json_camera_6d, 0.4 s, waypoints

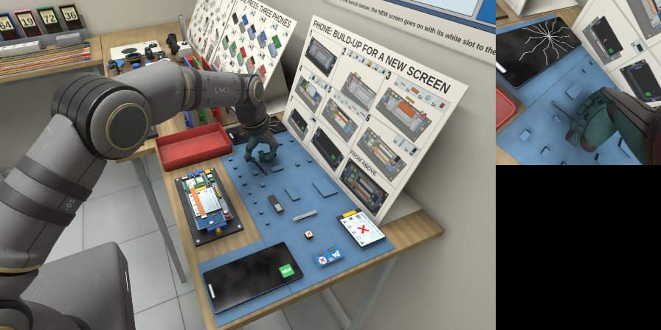R 22 -4 761, -32 80 51, 88 5 48, 6, tips 14 26 90, 15 52 90, 6 37 62. Base. Camera 508, -5 -75 -66
{"arm": {"position": [0.022, -0.004, 0.761], "rotation": [-0.355, -0.597, 0.719, 0.878, 0.050, 0.476], "gripper": 0.006, "thumb": [0.014, 0.026, 0.090], "index": [0.015, 0.052, 0.090], "middle": [0.006, 0.037, 0.062]}, "base": [0.000, 0.000, 0.000]}

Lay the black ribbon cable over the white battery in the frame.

{"arm": {"position": [0.034, -0.009, 0.762], "rotation": [-0.354, -0.595, 0.722, 0.880, 0.050, 0.473], "gripper": 0.010, "thumb": [0.015, 0.025, 0.090], "index": [0.012, 0.060, 0.094], "middle": [0.006, 0.037, 0.062]}, "base": [0.000, 0.000, 0.000]}
